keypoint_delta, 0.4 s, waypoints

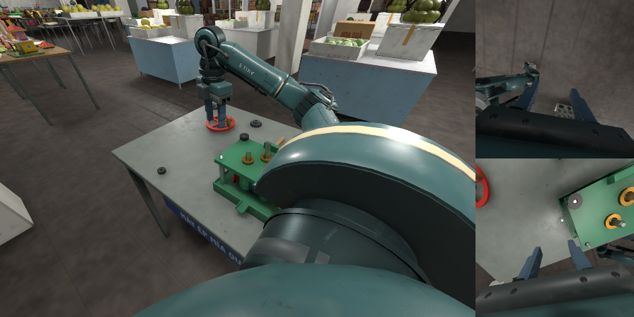R -69 286 510, -2 100 -3, 66 -1 -75, 51. L -441 232 -237, 0 100 -1, -82 0 57, 60. Base. Head -54 41. Camera 1309, 0 66 75, 100 0 0

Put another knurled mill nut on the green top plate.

R385508503483499471512499506 L500500500 B500500500 E500500
